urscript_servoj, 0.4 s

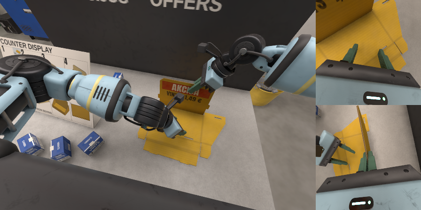R joints 116 30 -90 89 -76 62 -30, 562 -39 944, 5 51 -86, 100 -9 0, 2. L joints 109 27 -104 118 -133 54 54, 454 -13 839, 36 -44 -82, -79 -62 -1, 60. Torso joints 401. Base. Head 12 52. Camera 189 15 1298, 60 13 -79, 21 -98 0
servoj([2.0264, 0.5257, -1.5731, 1.5552, -1.3321, 1.0767, -0.5168]) # right
rq_move(250) # right
servoj([1.9050, 0.4780, -1.8182, 2.0676, -2.3245, 0.9483, 0.9346]) # left
rq_move(116) # left
set_torso([0.401])
set_base([0.000, 0.000, 0.0000])
set_head([0.2079, 0.9090])

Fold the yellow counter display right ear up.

servoj([2.0399, 0.5259, -1.5995, 1.5559, -1.3180, 1.0575, -0.5220]) # right
rq_move(255) # right
servoj([1.9222, 0.4472, -1.8363, 2.0780, -2.2897, 0.9193, 0.8673]) # left
rq_move(149) # left
set_torso([0.402])
